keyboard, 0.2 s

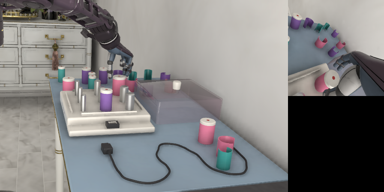R -64 308 1209, 0 100 1, 69 -1 72, 54, tips 13 6 105, 20 74 106, 5 73 105, -8 34 51, -18 34 46. Base. Camera 418, 2 30 95, 100 -7 0

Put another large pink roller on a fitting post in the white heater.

> a30 r11 w14 q6 x1 little 1 -1 3
